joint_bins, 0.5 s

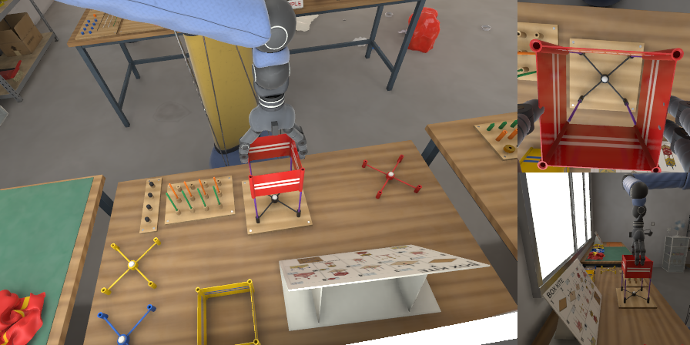R joints 95 42 -115 112 -69 -4 93, 679 -230 275, -1 -1 -100, 41 91 -1, 138, tips 0 -81 177, 15 79 179, -15 79 178. Torso joints 887. Base. Camera 1110 -499 869, -53 27 -80, 53 85 -7

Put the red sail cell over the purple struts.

125 127 128 125 129 127 128 205 128 128 128 128 128 128 128 128 128 128 128 128 128
